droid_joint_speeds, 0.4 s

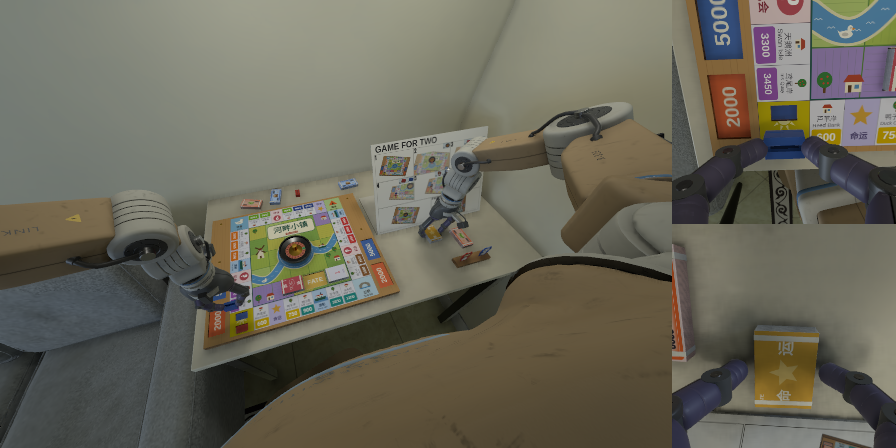R joints 81 64 -122 71 -50 8 22, 329 -561 20, 0 0 -100, 19 98 0, 52, tips 0 -35 146, 0 34 146. L joints 97 1 -120 89 -60 7 -105, 374 89 106, 0 0 -100, -22 -97 0, 24, tips 0 21 145, 0 -20 146. Torso joints 536. Base. Camera 86 -41 640, 55 -31 -78, -49 -87 0

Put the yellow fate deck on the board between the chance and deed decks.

[0.00, -0.01, 0.00, -0.01, 0.00, 0.00, 0.00, 0.59, 0.000, 0.005, 0.001, 0.000, -0.007, 0.000, 0.00, 0.00, 0.00, 0.00, 0.00, 0.00, 0.00, 0.92, 0.000, 0.000, 0.000, 0.000, 0.000, 0.000, 0.000, 0.000, 0.000, 0.000]
